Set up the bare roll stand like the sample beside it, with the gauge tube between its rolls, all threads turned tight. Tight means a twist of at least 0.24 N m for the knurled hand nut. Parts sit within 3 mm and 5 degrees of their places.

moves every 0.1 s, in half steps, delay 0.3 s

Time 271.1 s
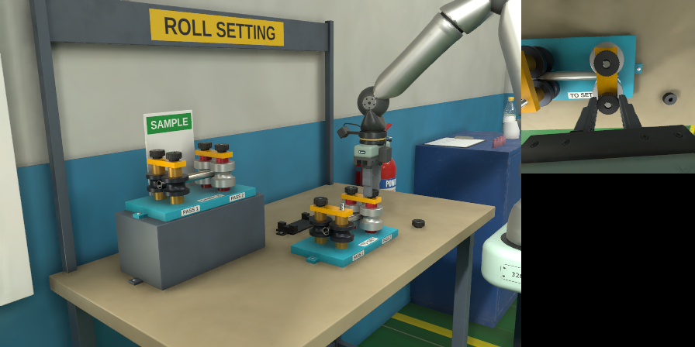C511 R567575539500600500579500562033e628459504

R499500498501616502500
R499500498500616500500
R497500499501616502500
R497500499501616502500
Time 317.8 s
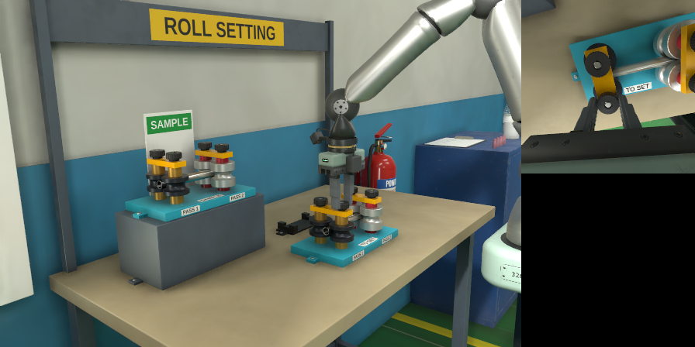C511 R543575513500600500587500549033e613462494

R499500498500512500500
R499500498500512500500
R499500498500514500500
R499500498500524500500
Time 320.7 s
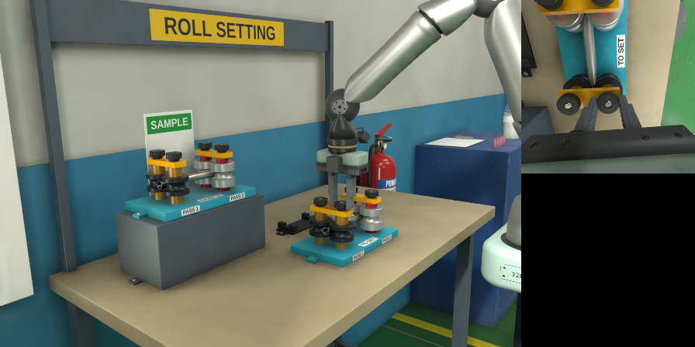C511 R543575512500600500577500436032e612462490

hold
hold
hold
R500488500500496500500
R500468500500490500500
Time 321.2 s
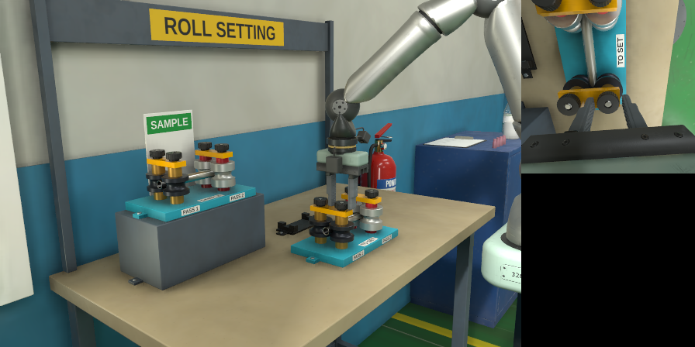C511 R543575512500600500575500434042e612462490

R498452504500476500500
R494446506500458500500
R488450510500446500500
R480458517499442498500
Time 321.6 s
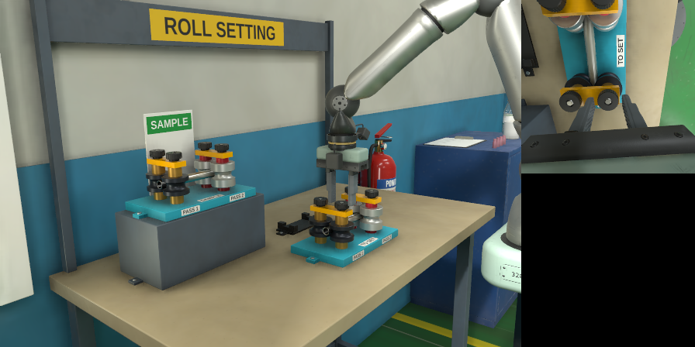C511 R543571512500600500579500439042e615460489

R473478524499442498500
R467502530500442500500
R467524530500442500500
R472538527500446500500
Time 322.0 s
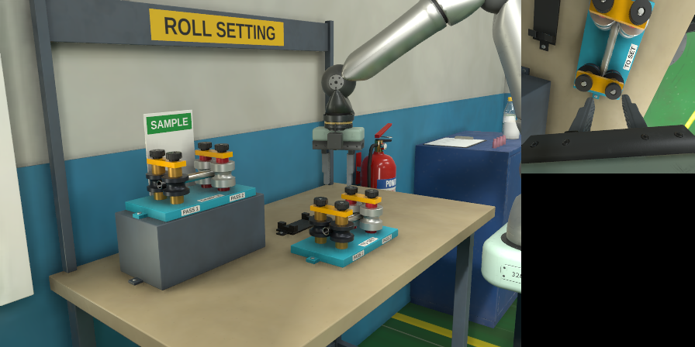C511 R540560516500600500597500475042e615460491

R481544519500458500500
R489540509500476500500e477514520
R495534503
R498528501
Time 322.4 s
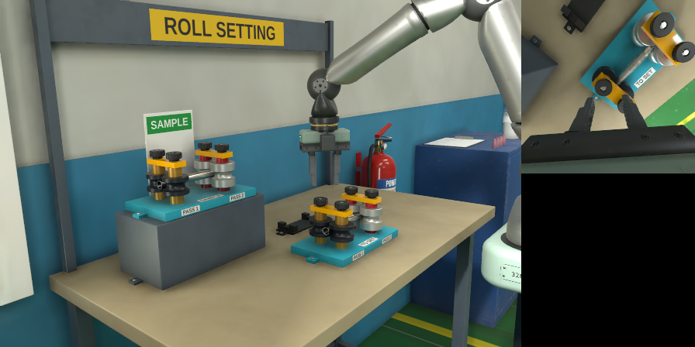C511 R533566522500600500599500517042e607464495

R499520498
R500516500
R500512500498500501460
R500506500500500500460
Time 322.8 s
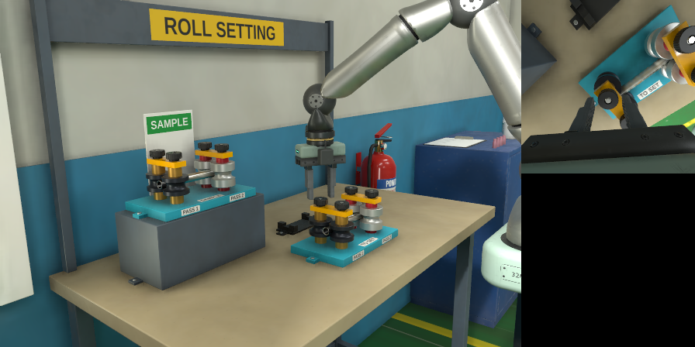C511 R532573522501600500597499524042e604466497

R501500502500500500460
hold
hold
hold
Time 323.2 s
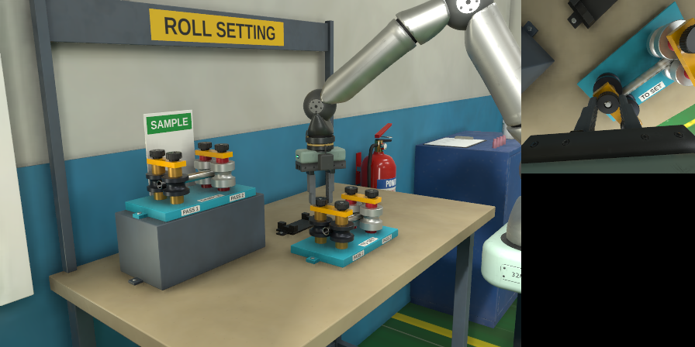C511 R532575522501600500597500524032e603467497

R498500501501514502500
R498500501501532502500
R499500498500544500500
R499500498500550500500
R499500498500554500500
